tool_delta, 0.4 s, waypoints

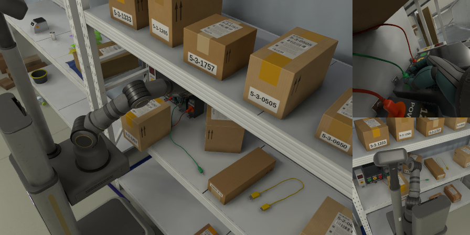R 17 974 1219, 21 95 21, -69 -1 72, 6, tips 14 31 103, 20 50 106, 6 50 106. Base. Camera 1029, 0 66 75, 100 0 0

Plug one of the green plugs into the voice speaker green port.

R504500499501499501494t504534479i496477489m498479488 B500500500
